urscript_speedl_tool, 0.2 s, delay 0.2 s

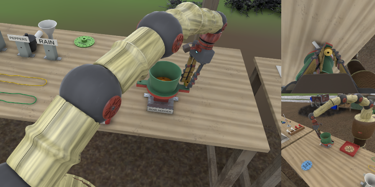R 247 704 794, -18 98 -8, 36 -1 -93, 29. Camera 829, 4 71 71, 100 -5 0

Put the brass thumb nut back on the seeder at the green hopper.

speedl(in_tool([0.000, 0.004, 0.016, 0.00, 0.00, 0.00]), a=5)
rq_move(255)
